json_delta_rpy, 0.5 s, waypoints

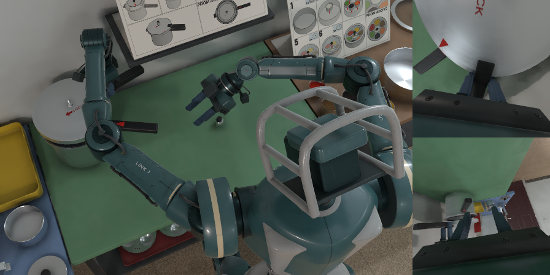R 420 207 205, -21 76 -61, -96 -27 -1, 47. L 569 456 191, -1 2 -100, 87 50 0, 30. Base. Camera -317 295 1307, 51 -9 -86, -16 -99 0

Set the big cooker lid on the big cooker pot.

{"right": {"position": {"x": 9.7, "y": 74.3, "z": -58.2}, "rotation": {"roll": 19.7, "pitch": 5.6, "yaw": -27.8}}, "left": {"position": {"x": -0.6, "y": 0.4, "z": 1.7}, "rotation": {"roll": 0.5, "pitch": 0.1, "yaw": 0.0}, "grip": 0.00}}
